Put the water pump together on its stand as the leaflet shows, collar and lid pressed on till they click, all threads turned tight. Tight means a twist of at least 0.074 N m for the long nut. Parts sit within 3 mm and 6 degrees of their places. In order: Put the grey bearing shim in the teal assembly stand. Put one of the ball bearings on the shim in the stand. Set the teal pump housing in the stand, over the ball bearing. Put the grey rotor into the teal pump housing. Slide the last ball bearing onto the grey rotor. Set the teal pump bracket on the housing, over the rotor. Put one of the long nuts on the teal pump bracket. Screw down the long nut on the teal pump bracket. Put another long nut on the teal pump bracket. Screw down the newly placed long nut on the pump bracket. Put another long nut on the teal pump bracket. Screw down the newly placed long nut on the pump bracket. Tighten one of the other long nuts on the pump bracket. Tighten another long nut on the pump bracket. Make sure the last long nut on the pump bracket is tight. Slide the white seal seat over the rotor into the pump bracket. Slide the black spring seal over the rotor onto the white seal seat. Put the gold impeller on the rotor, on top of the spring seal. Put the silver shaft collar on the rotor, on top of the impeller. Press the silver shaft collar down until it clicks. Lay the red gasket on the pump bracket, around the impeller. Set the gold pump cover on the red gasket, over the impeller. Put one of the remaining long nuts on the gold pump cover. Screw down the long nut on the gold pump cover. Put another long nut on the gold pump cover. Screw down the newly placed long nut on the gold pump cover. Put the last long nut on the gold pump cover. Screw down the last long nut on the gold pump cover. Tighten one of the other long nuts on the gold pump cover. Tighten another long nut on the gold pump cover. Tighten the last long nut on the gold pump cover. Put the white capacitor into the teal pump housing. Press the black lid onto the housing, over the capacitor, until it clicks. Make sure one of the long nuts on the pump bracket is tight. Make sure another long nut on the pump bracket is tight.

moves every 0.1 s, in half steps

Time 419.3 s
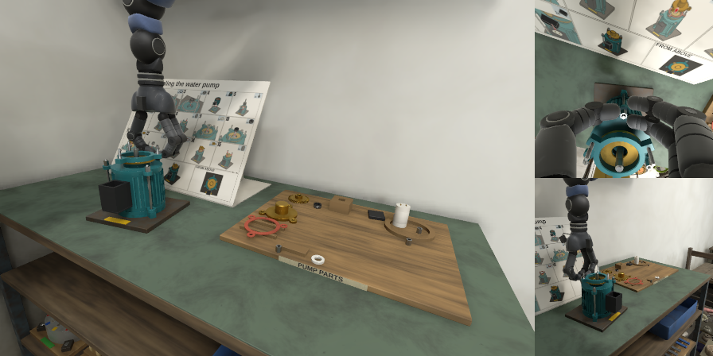C517 R428541418500600500598500481009t500483659i515514660m485515660e502396364

R494500498500468500500
R497500497500488500500t500504500i500496501m500496500
R498500499t500505500m500495500
Rt500505500i500495500m500498500
Rt500500499i500498499
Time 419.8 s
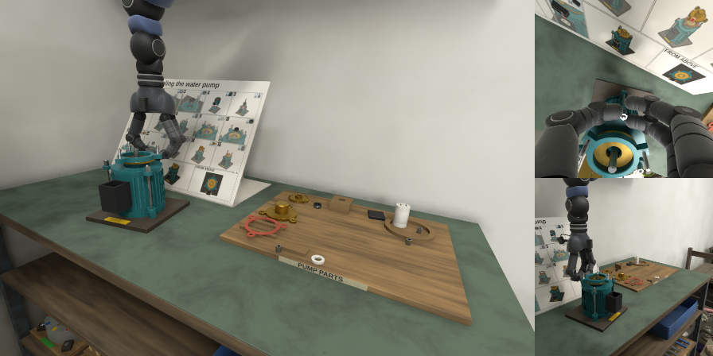C517 R428541418500600500600500490002t500487660i515510660m485514661e500395365

Rt500507495i500495497m500493496
Rt500513491i500490494m500488493
R499496498501504498500t500511493i500493495m500489494
R501496498501526498500t500511493i500495497m500488494
R501496496500544500500t500513492i500496499m500486493
